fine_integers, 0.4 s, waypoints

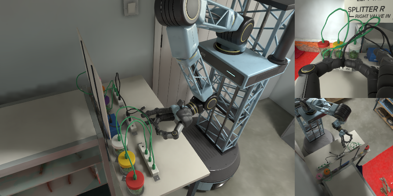R 597 190 971, 97 6 -24, 5 -100 -6, 5, tips 0 -17 158, 30 94 176, 0 12 160, -30 94 176. Camera 910 665 1678, -36 -65 -67, -88 47 1
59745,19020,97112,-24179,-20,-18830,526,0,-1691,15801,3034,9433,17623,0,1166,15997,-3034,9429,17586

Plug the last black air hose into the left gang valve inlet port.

64020,18076,92914,-21762,-3356,-19350,0,0,-95,14735,3034,9492,17559,0,-1406,14185,-3034,9427,17585
